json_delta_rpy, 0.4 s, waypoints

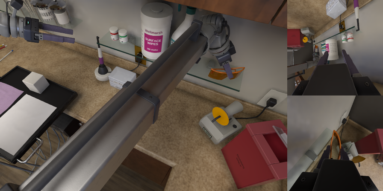R 910 -426 287, 29 -49 -82, -87 -50 0, 31. L 721 150 383, 66 -62 -42, 69 73 1, 46. Camera 356 -332 747, 53 26 -81, 44 -90 1

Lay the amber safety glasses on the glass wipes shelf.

{"right": {"position": {"x": -0.2, "y": 0.0, "z": -0.2}, "rotation": {"roll": -0.1, "pitch": -0.1, "yaw": 0.0}, "grip": 0.55}, "left": {"position": {"x": -0.1, "y": 0.1, "z": -0.1}, "rotation": {"roll": 0.0, "pitch": -0.1, "yaw": 0.0}}}
